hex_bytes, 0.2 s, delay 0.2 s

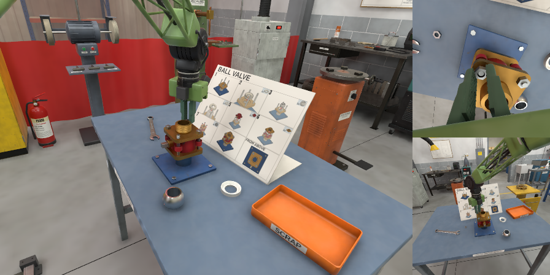R -44 334 710, 0 100 0, 90 0 -44, 16. Base. Camera 466, 2 48 88, 100 -5 0

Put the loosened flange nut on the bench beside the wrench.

8008008008037FF421E10800800800
